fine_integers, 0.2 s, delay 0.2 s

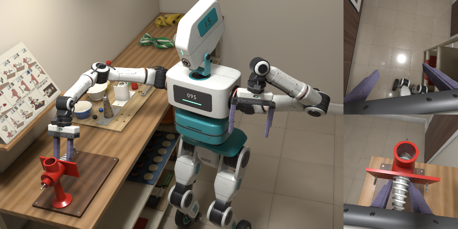R 683 -327 171, 45 15 -88, 25 -97 -4, 47. L 296 345 323, 30 0 -96, 48 -86 15, 128. Base. Camera 1448 822 1264, -67 -48 -56, -55 83 -7
68313,-32667,17136,-29320,-3601,-7355,4749,29617,34484,32335,29276,7931,4446,12800,0,0,0

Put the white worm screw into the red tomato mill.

68416,-32646,17142,-29312,-3614,-7386,6148,29600,34494,32335,29273,7930,4441,12800,-12,1,2
